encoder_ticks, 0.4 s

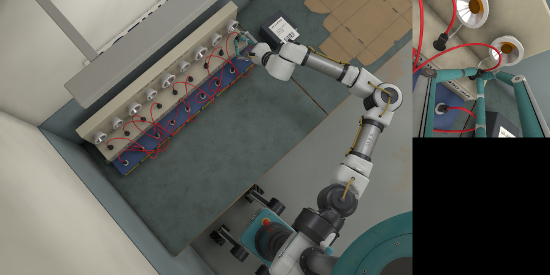R joints 93 83 -85 98 -128 43 -66, 720 -529 127, 81 -20 -55, -3 -95 31, 5, tips 0 -15 196, -3 4 198, -7 2 201. Torso joints 230. Base. Camera 381 68 1525, 12 -13 -98, -76 -64 0
3109,2988,1085,3161,597,2540,1296,5,0,-15,196,-3,4,198,-7,2,201,230,0,0,2048

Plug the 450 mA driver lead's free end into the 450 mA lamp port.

3102,2973,1078,3142,605,2548,1281,80,0,24,178,-50,-29,158,50,-29,156,230,0,0,2048
